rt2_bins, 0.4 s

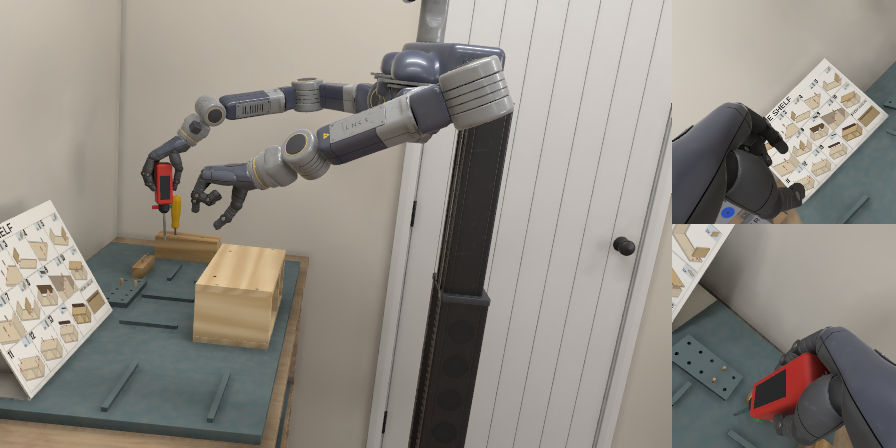R 659 -200 299, -2 3 -100, 99 14 -1, 36, tips 3 20 123, 22 68 125, 6 74 126, -12 66 122, -28 66 110. L 436 313 372, 40 -12 -91, -86 30 -42, 22, tips 15 -21 124, 15 -73 125, 7 -43 74, -10 -40 66, -21 -39 59. Base. Camera 209 1471 678, -1 -97 -25, -99 -2 10

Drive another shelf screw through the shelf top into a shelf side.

0 171 83 89 126 128 105 199 128 128 128 128 128 128 128 128 128 128 128 128 128 128 128 128 128 128 128 128 128 196 128 128 128 128 128 128 128 128 128 128 128 128 128 128 128 128 128 128
